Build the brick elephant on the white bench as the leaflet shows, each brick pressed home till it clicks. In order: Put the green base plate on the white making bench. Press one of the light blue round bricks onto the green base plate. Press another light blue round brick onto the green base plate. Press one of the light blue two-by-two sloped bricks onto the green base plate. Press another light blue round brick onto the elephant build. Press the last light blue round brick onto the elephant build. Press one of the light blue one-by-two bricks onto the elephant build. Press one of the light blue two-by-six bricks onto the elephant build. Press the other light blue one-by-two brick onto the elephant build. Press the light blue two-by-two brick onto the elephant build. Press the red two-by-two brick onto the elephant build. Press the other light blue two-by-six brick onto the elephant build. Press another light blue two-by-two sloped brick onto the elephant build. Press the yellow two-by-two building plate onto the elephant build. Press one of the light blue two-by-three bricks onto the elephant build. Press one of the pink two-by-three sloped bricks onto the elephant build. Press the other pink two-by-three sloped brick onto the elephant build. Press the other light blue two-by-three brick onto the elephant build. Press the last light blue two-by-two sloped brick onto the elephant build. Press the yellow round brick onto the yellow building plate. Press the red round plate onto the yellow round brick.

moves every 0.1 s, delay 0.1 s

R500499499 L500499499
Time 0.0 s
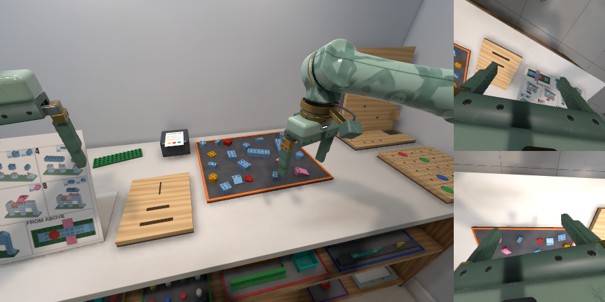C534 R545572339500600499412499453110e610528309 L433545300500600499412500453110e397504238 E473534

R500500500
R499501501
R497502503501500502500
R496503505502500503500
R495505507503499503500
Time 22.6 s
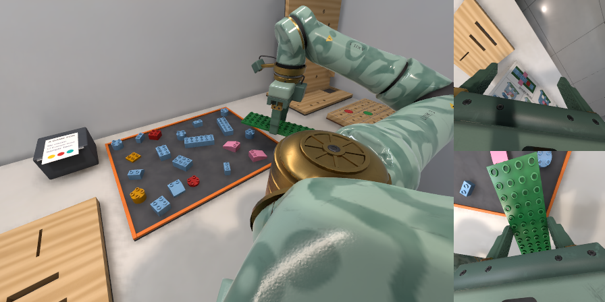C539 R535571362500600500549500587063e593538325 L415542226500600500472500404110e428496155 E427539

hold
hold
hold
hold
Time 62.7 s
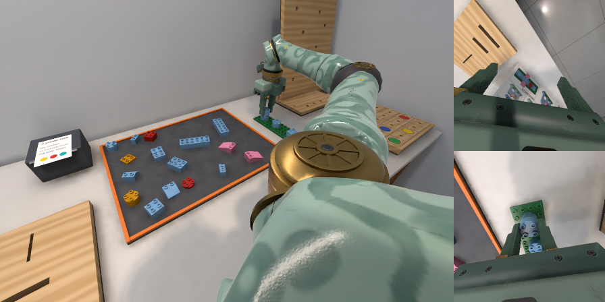C539 R537589417498600501583501556030e568538351 L415542226500600500472500404110e428496156 E427539

R501508500
R501507500
R501504500
R501502500
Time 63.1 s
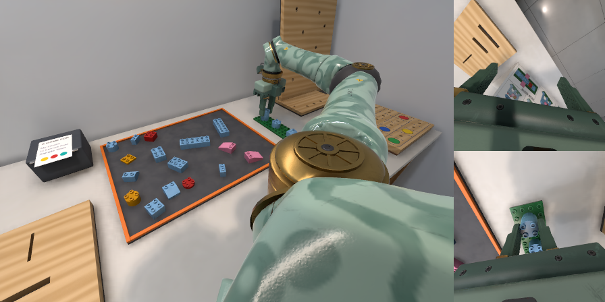C539 R537590418498600501583501556030e568538351 L415542226500600500472500404110e428496156 E427539

R501501500
hold
hold
R501501500500500500528
hold
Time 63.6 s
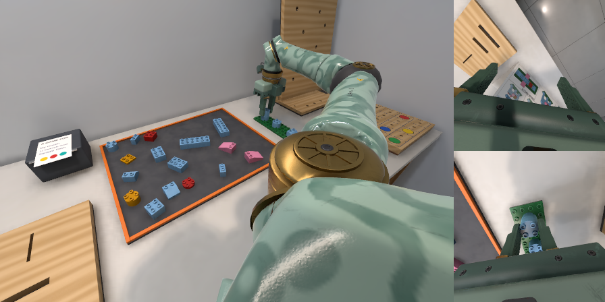C539 R537590417498600500583502556030e568537351 L415542226500600500472500404110e428496156 E427539

hold
hold
R500493499
R500481500
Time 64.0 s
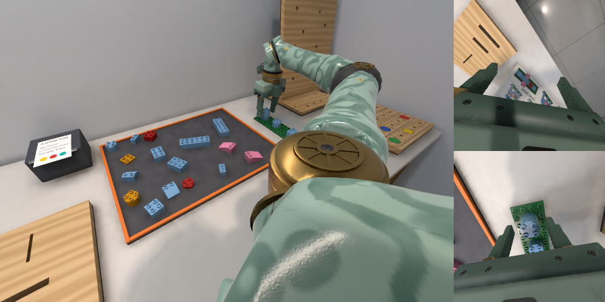C539 R537590417498600500583502556058e568538351 L415542226500600500472500404110e428496156 E427539

R493473497500501500500e498494500
R480472492500502500500e495495503
R466478488500502500500e492497505
R456489484500502500500
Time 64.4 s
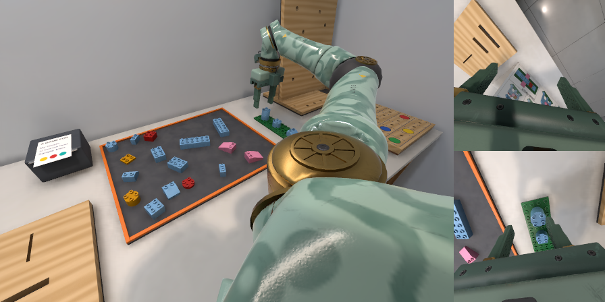C539 R531579415498600501584502554058e567535351 L415542226500600500472500404110e428496156 E427539

R452497482500503500500
R450499481
R451499481500502500500
R451499481500503500500
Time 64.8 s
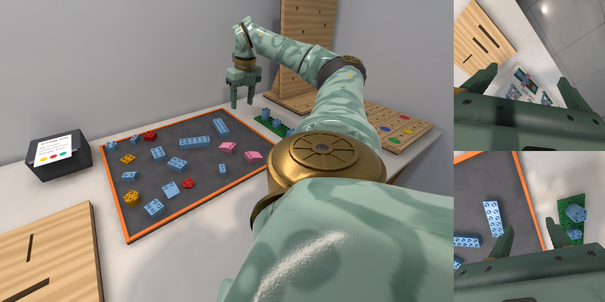C539 R510577407498600501586501551058e562535355 L415542226500600500472500404110e428496156 E427539

R450500481
R451500482499502500500
R451501482499503500500
R451502481500503501500
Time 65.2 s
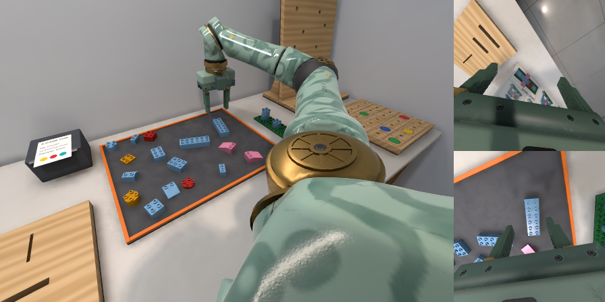C539 R488577399499600500588500548058e550537359 L415542226500600500472500404110e428496156 E427539

R451502481500502501500
R451502482500502500500
R451503482500502500500
R451503481500502501500e462503502
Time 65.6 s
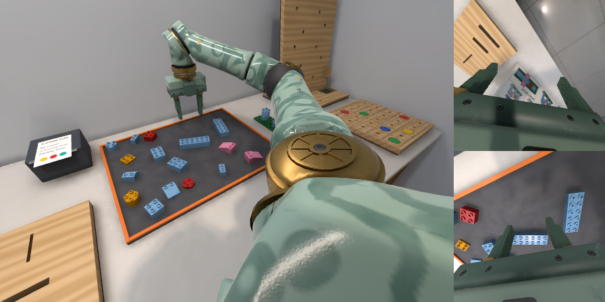C539 R467579390500600500590500544058e534541363 L415542226500600500472500404110e428496156 E427539

R451504481500502501500
R452504482500502500500
R451505481500502500500
R452505482500503500500
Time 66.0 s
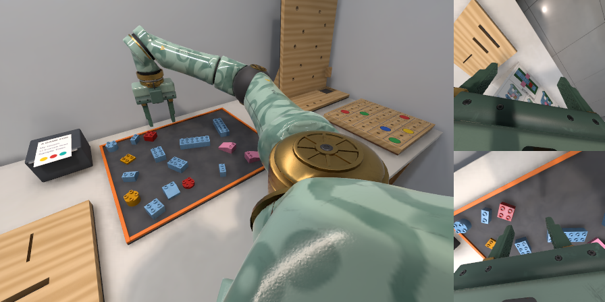C539 R445581382500600500591500541058e516542363 L415542226500600500472500404110e428496156 E427539

R452506482500503501500
R452506482501502501500e455498485
R453507482501502500500
R454508483500502500500
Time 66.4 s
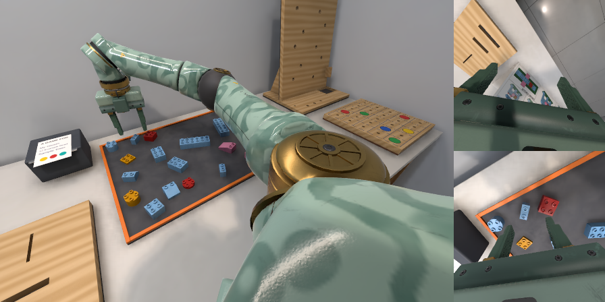C539 R424583374500600500593500538058e495542357 L415542226500600500472500404110e428496156 E427539

R463510486500502501500e463498479
R476512491e478499486
R487509496501501501500e488502491
R496504499
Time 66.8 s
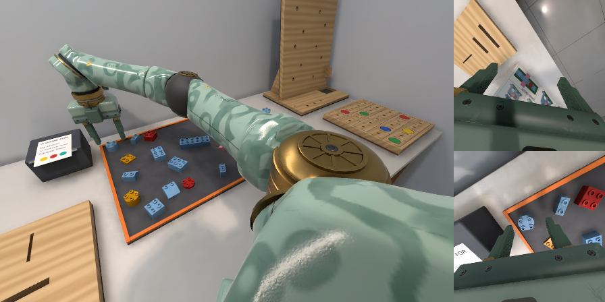C539 R410588368501600500594500535058e479541348 L415542226500600500472500404110e428496156 E427539

hold
hold
hold
hold
R500504499
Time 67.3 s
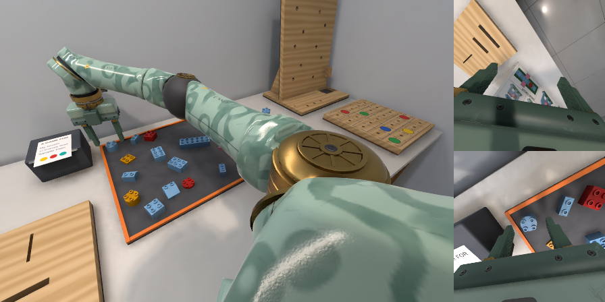C539 R409589368500600500594500535058e478542347 L415542226500600500472500404110e428496156 E427539

R500508499
R500510499
R500508500
R500504500
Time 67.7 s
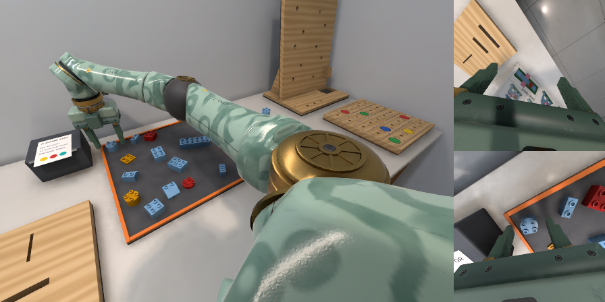C539 R409592368500600500594500535058e478544347 L415542226500600500472500404110e428496156 E427539

R501502500
hold
hold
R500499499500500500460
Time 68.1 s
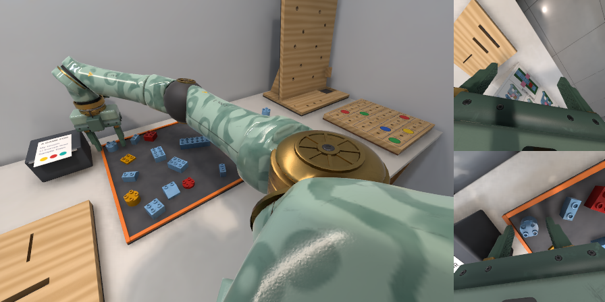C539 R409594368500600500594500535058e478545347 L415542226500600500472500404110e428496156 E427539

R500499499500500500460
R500499500500500500460
R501499500500500500469
hold
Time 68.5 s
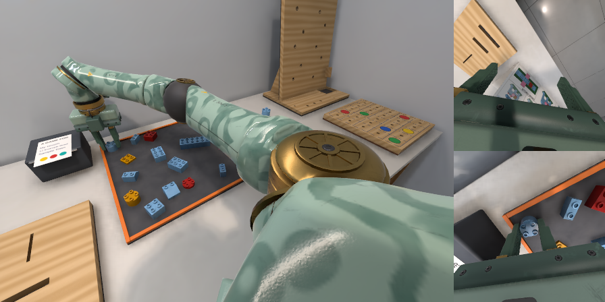C539 R409594368500600500594500535030e478544347 L415542226500600500472500404110e428496156 E427539

hold
hold
R500487500
R500473500
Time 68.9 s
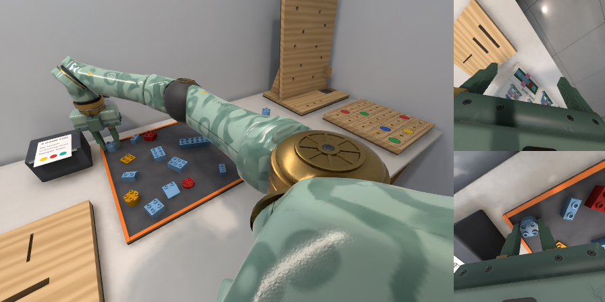C539 R409593368500600500594500535030e478544347 L415542226500600500472500404110e428496156 E427539

R501459500
R505453500
R518459504500499500500
R533472508500497500500
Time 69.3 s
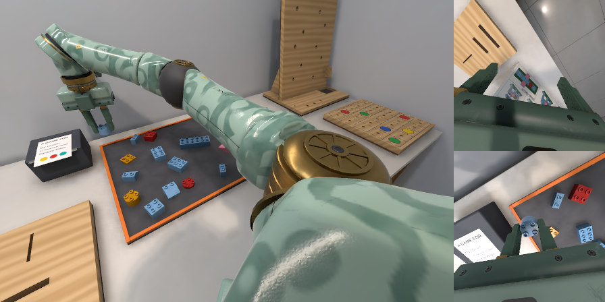C539 R410575368500600500594500535030e478536347 L415542226500600500472500404110e428496156 E427539

R545485511499497500500
R552494513499498500500
R554498513499498499500
R554499513499497499500
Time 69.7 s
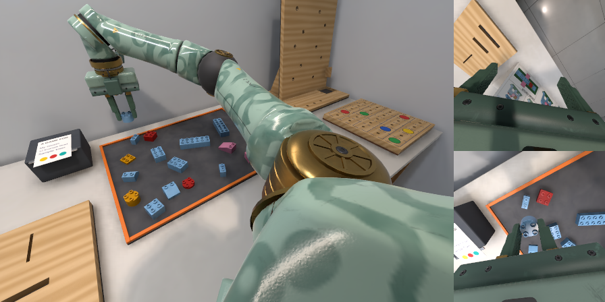C539 R430570373499600501592501539030e496533357 L415542226500600500472500404110e428496156 E427539

R554499513
R554499513499498499500
R553500512500497499500
R553501512
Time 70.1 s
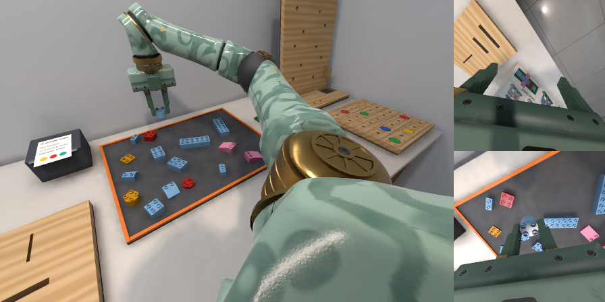C539 R453570380499600500591500542030e518535363 L415542226500600500472500404110e428496156 E427539

R554501513500498499500
R554502514499497499500
R554503514
R554503513500498499500
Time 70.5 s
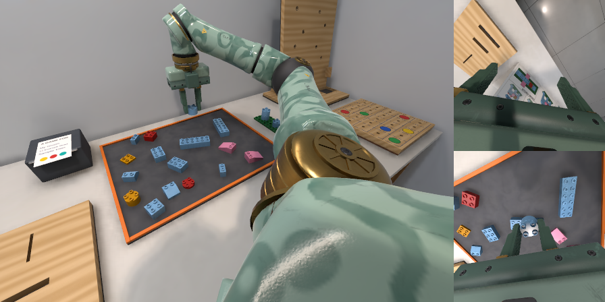C539 R476570386500600500589500546030e538538362 L415542226500600500472500404110e428496156 E427539

R554503513500497499500
R554503513500497500500e539501485
R554504513500498500500e540494482
R554504513500498499500e535491482
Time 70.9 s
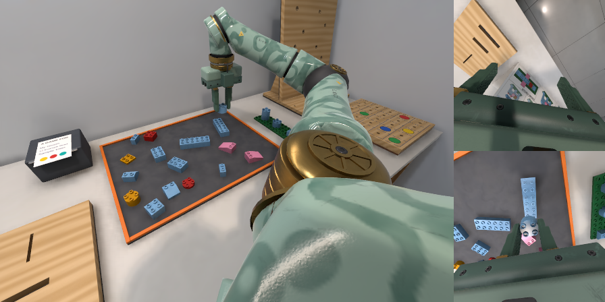C539 R499572392499600500587501549030e556540357 L415542226500600500472500404110e428496156 E427539

R553504514500498499500
R553505514500498500500
R552506512501497500500
R551506512501497499500e521500484
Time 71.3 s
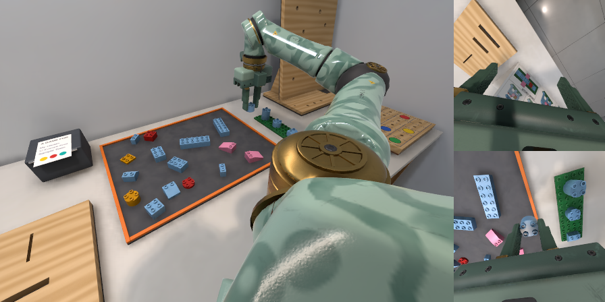C539 R522574398499600499586501552030e571537349 L415541226500600500472500404110e428496156 E427539

R550507512500498499500e517501486
R547508511500498499500e514500488
R534511508
R520512505500499500500
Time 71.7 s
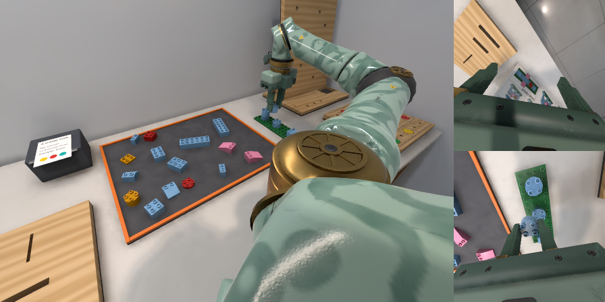C539 R542578403500600500584500555030e579537343 L415542226500600500472500404110e428496156 E427539

R509508502
hold
hold
hold
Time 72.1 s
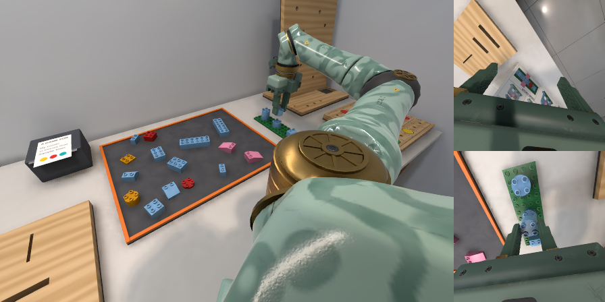C539 R546581404500600500583500556030e580539341 L415542226500600500472500404110e428496156 E427539

R500504500501500501500
R501508501502501501500
R501510500501501501500
R500511500
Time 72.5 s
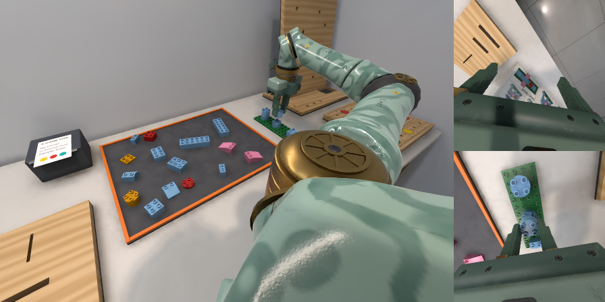C539 R546584404499600501584500555030e581540341 L415542226500600500472500404110e428496156 E427539

R500510500
R501507500
R501505499
R500503499
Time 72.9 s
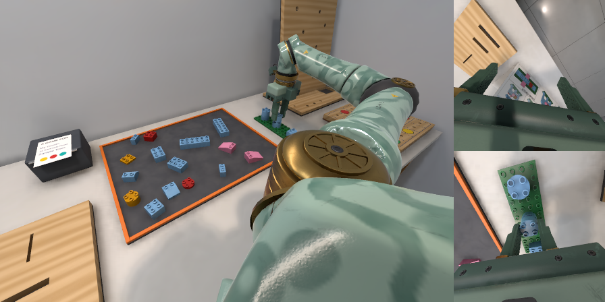C539 R546588404499600501584501555030e581542340 L415542226500600500472500404110e428496156 E427539

R500501499
R501500499
hold
R501500501
R500500502
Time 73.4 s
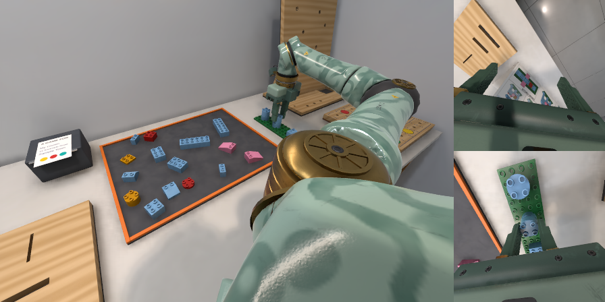C539 R546588404498600501584501555030e582542340 L415542226500600500472500404110e428496156 E427539

R499501501
R498501499
R499501498
R501502498
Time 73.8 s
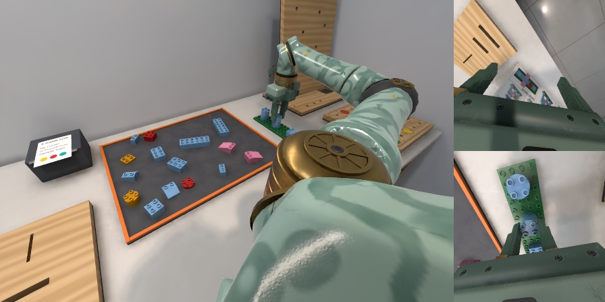C539 R546588404499600501584500555030e581542341 L415542226500600500472500404110e428496156 E427539

R502504499
R502507500
R501509500
R501508500e500507499
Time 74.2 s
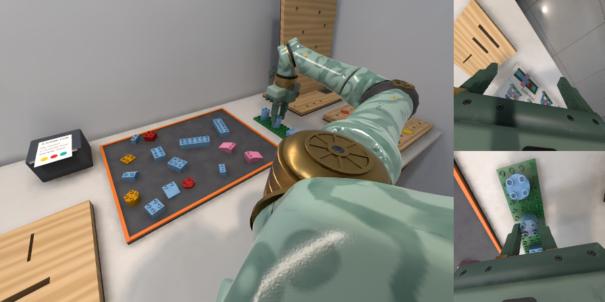C539 R546589404498600502584501555030e582543340 L415542226500600500472500404110e428496156 E427539

R501507500
R501504500
R501501500
hold
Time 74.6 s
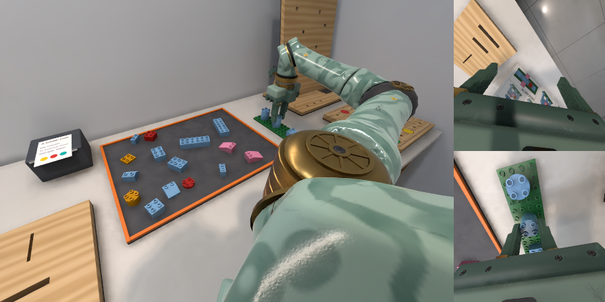C539 R546589404498600502584501555030e582543340 L415542226500600500472500404110e428496156 E427539

hold
R501500500500500500528
hold
R501500500
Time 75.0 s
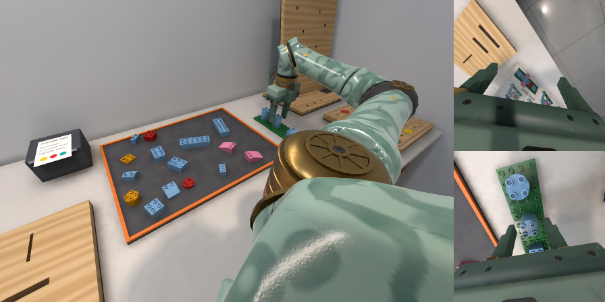C539 R546589404498600501584501555059e581543340 L415542226500600500472500404110e428496156 E427539

hold
R500498500
R500488500
R497477499500499500500
R485473496500495500500
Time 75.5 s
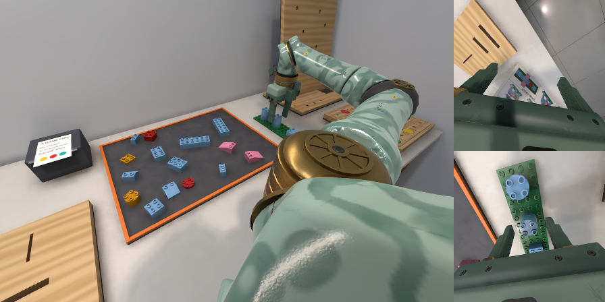C539 R546587404498600501584501555058e581542340 L415542226500600500472500404110e428496156 E427539

R471476494500490499500e490490509
R459485491500489499500e486496513
R452494490500490500500e483499515
R450498490499490500500e479501517
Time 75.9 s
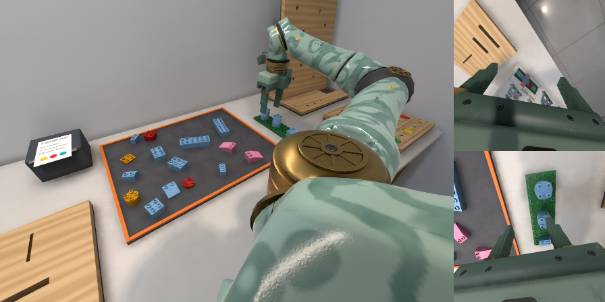C539 R534577402499600501576500565058e577538344 L415542226500600500472500404110e428496156 E427539

R449499490499489500500
R448500489500490501500
R450500489500490501500
R449500489500490500500
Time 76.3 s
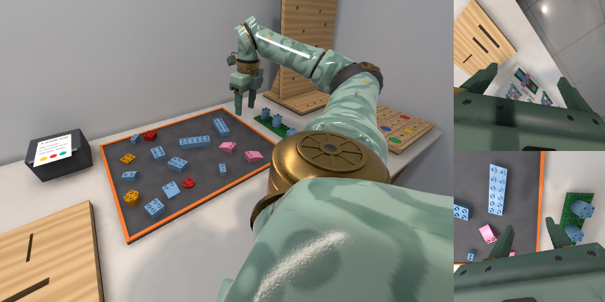C539 R512577397499600501565500576058e568538351 L415541226500600500472500404110e428496156 E427539

R449501489500490500500
R449502489500490500500
R450502490500489500500
R449503489500489501500
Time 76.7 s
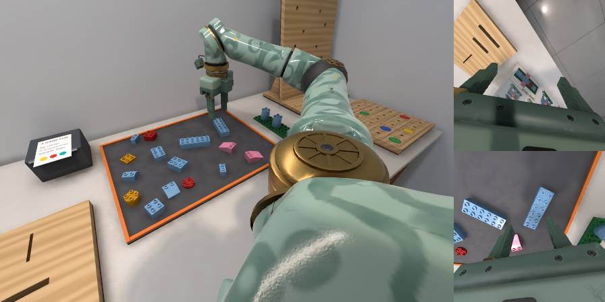C539 R490578392500600500553500585058e553538359 L415541226500600500472500404110e428496156 E427539

R449504489500490501500
R449504490500490500500
R449505489500490500500e455501505
R449505489500490500500
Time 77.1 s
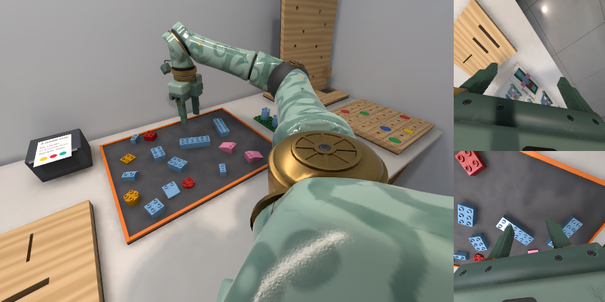C539 R467579387500600500539500592058e534540363 L415541226500600500472500404110e428496156 E427539

R450504490501490501500
R450507489500490500500
R450507490500489500500
R452507490501489501500
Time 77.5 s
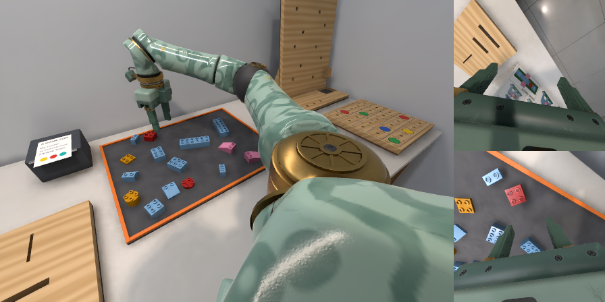C539 R445582382501600499524501597058e513541362 L415542226500600500472500404110e428496156 E427539

R457508491501491501500
R468510494501493500500
R480510497501494500500
R491506499
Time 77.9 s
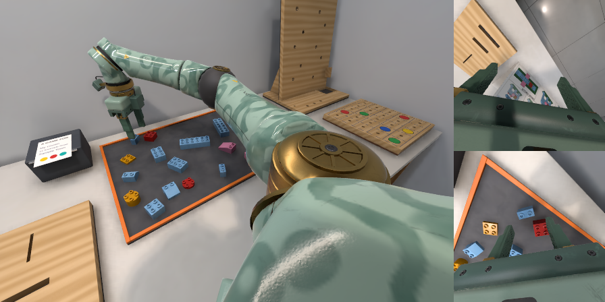C539 R426586378501600500510500599058e494541357 L415542226500600500472500404110e428496156 E427539

R498501500500499501500
hold
hold
R501505500
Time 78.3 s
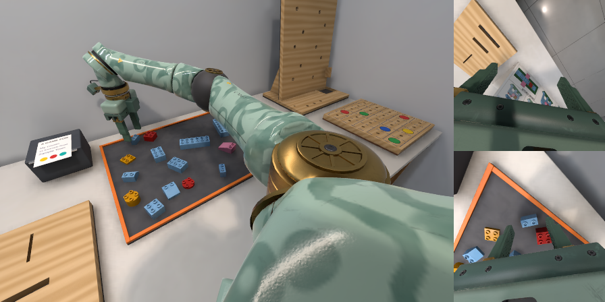C539 R424588378500600500507500600058e492542356 L415542226500600500472500404110e428496156 E427539

R501510500
R501512500
R501510500
R501506500
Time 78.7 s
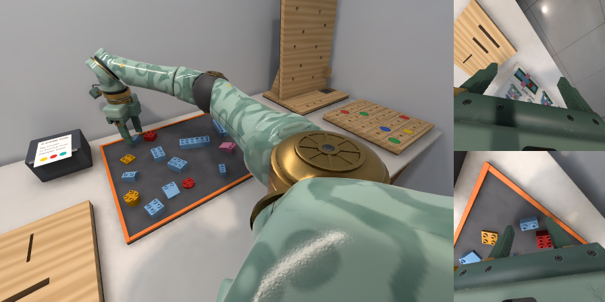C539 R424592378500600500507500600058e492544356 L415542226500600500472500404110e428496156 E427539

R500502499
R500500499
hold
R501500500500500500460
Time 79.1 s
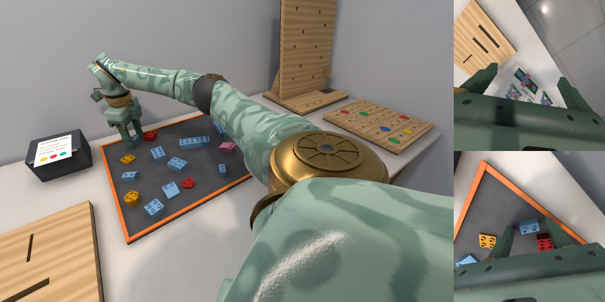C539 R424594378500600500507500600058e492545356 L415542226500600500472500404110e428496156 E427539

R501500500500500500460
R501499500500500501460
hold
R500499500500500500500
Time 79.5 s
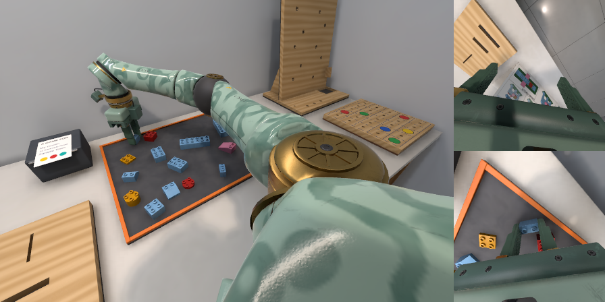C539 R424594378500600500507500600031e493545356 L415542226500600500472500404110e428496156 E427539

hold
hold
hold
R501488500
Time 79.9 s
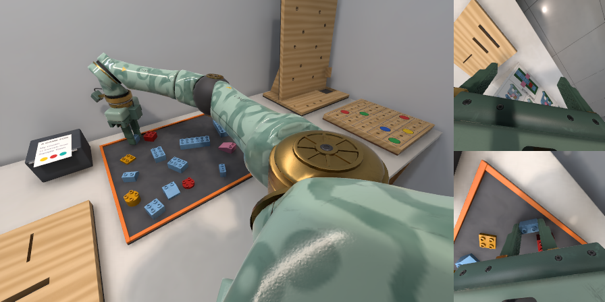C539 R424594378500600500507500600031e493545356 L415542226500600500472500404110e428496156 E427539

R504476500500501500500
R515470500500505500500
R527471501500509500500
R539479503500510500500
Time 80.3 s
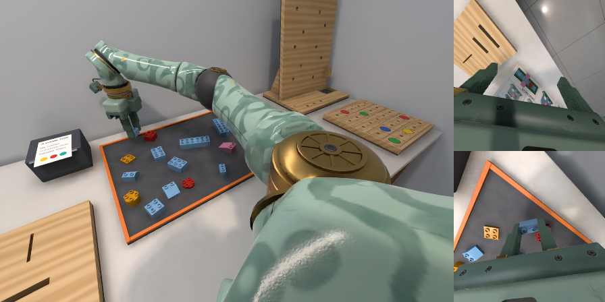C539 R426586378500600500510500599031e496541357 L415542226500600500472500404110e428496156 E427539

R548489504500510500500
R552493504499510500500
R552493503499509499500
R552494503499509499500
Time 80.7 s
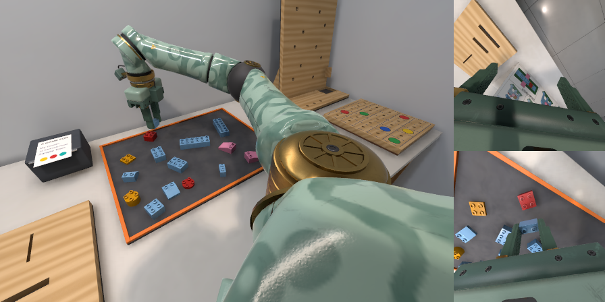C539 R445579380499600501525499597031e515540363 L415542226500600500472500404110e428496156 E427539

R552495503499509499500
R552495504499510499500
R552495504500510499500
R553496503500510500500
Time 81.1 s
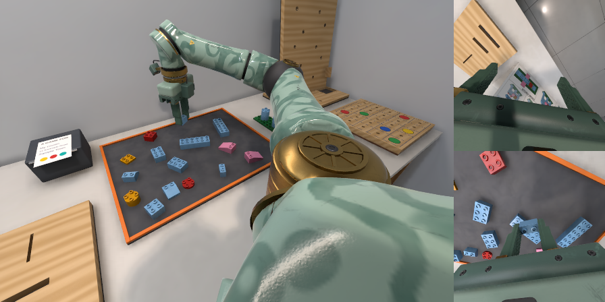C539 R468577382500600500538500592031e536539363 L415542226500600500472500404110e428496156 E427539

R552496503499509500500
R552497504499509499500
R552498504500510499500e539501483
R552498504500510500500e539503480
